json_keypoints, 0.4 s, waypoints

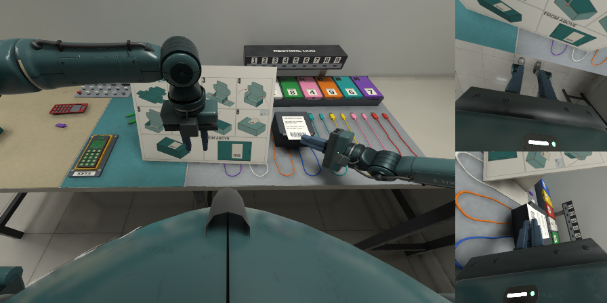R 506 -246 83, 67 68 -29, 38 2 92, 4. L 408 76 174, 0 0 -100, 3 -100 0, 30. Base. Head 0 52. Camera 104 0 537, 62 0 -79, 0 -100 0
{"right": {"points": [425.4, -327.8, 117.9, 501.8, -246.7, 71.6, 510.9, -246.2, 93.8]}, "left": {"points": [407.8, 76.1, 293.8, 408.9, 51.6, 173.7, 407.4, 101.2, 173.8]}, "base": [0.0, 0.0, 0.000], "head": [0.001, 0.908]}

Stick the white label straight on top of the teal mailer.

{"right": {"points": [425.8, -328.6, 119.5, 503.0, -247.6, 75.0, 510.6, -247.1, 93.5]}, "base": [0.1, -0.1, 0.000], "head": [0.002, 0.908]}
